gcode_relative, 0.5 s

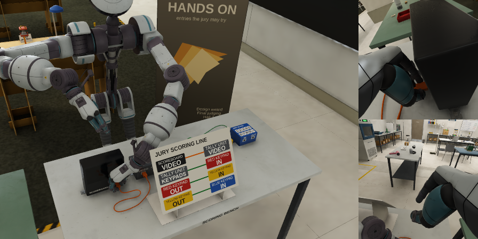R 758 -282 452, 18 45 -87, 98 -13 14, 11, tips 22 36 153, 23 81 155, 8 54 93. L 713 -231 50, -22 -3 -97, -18 98 1, 13, tips 22 -40 153, 29 -75 155, 6 -72 154. Base. Camera 1810 -551 1268, -70 41 -58, 47 88 6

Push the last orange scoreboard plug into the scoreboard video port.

T1 G91 G1 X0.0 Y0.0 Z0.0 A0.0 B0.0 C0.0 S11.2
T2 G91 G1 X-7.0 Y0.1 Z0.0 A0.0 B0.0 C0.0 S0.6
